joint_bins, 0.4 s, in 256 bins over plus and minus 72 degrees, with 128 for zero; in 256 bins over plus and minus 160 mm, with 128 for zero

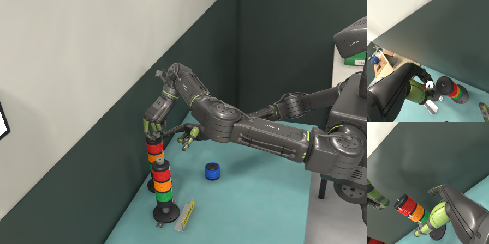R joints 57 10 -73 77 -11 -30 152, 631 140 966, 32 92 -21, 94 -33 0, 96, tips 15 -12 123, 24 104 125, 7 106 125, -10 40 66, -22 39 60. L joints 103 20 -97 58 65 -104 102, 635 236 1059, 0 0 -100, -35 -94 0, 19, tips 15 -29 124, 24 -63 126, 6 -62 125, -10 -43 56, -22 -42 51. Torso joints 402. Base. Camera -76 1110 1798, 48 -70 -53, -85 -53 -6

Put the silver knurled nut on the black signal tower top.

127 127 129 126 126 129 129 254 128 128 128 128 128 128 128 128 128 128 128 128 128 128 128 128 128 128 128 128 128 128 10 127 129 128 128 127 128 128 127 129 128 128 128 128 129 129 128 128 128 128
